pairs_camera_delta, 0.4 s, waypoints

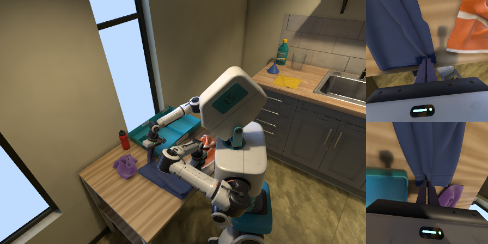R -222 259 1481, -18 89 42, -63 23 -74, 5. L 93 328 1357, 7 78 62, 65 -50 56, 3. Base. Camera 1132, -7 -78 -62

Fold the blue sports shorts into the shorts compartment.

R: position x=+1 y=+1 z=+3 rotation rx=+0.0 ry=+0.0 rz=+0.1 grip=-5 | L: position x=+4 y=+2 z=+5 rotation rx=+0.0 ry=+0.1 rz=-0.1 grip=+2 | base forward=+0 left=+0 turn_left=+0.0
